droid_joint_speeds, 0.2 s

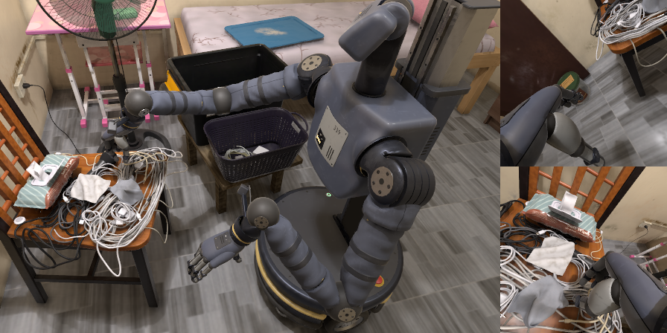R joints 58 26 -40 78 27 -94 61, 678 -238 562, -5 16 -99, 82 -56 -13, 7, tips 15 31 125, 16 63 125, 6 44 74, -10 41 66, -21 39 59. L joints 16 19 -22 132 8 -104 30, 456 160 515, 0 0 -100, -100 0 0, 96, tips 15 12 123, 21 -106 124, 4 -106 125, -13 -107 122, -28 -104 102. Torso joints 301. Camera 540 626 1317, -23 -69 -69, -96 26 6

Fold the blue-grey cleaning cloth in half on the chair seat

[-0.15, 0.30, -0.14, 0.74, -0.24, -0.27, 0.02, 0.92, 0.000, 0.000, 0.000, 0.000, 0.000, 0.000, 0.000, 0.000, 0.000, 0.000, 0.000, 0.000, 0.000, 0.000, 0.000, 0.00, 0.00, 0.00, 0.00, 0.00, 0.00, 0.00, 0.00, 0.000, 0.000, 0.000, 0.000, 0.000, 0.000, 0.000, 0.000, 0.000, 0.000, 0.000, 0.000, 0.000, 0.000, 0.000, 0.000]
